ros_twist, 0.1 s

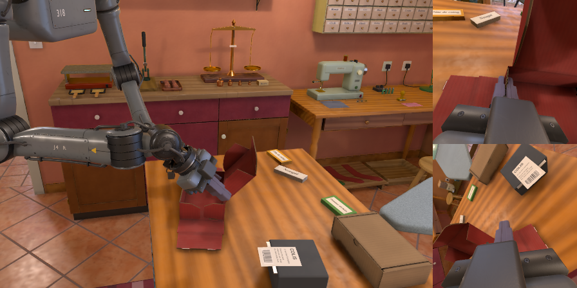R 526 -201 165, 65 21 -73, -23 -86 -46, 0. L 469 106 33, 81 5 -59, 7 -100 1, 6. Base. Camera 596 -900 624, -12 90 -42, 99 14 2

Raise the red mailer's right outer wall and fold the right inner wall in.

right_twist: {linear: {x: -0.040, y: -0.102, z: -0.102}, angular: {x: -0.27, y: -0.26, z: 0.60}}
right_gripper: {position: 0.000}
left_twist: {linear: {x: 0.000, y: 0.000, z: 0.000}, angular: {x: 0.00, y: 0.00, z: 0.00}}
left_gripper: {position: 0.004}
cmd_vel: {linear: {x: 0.000, y: 0.000}, angular: {z: 0.00}}
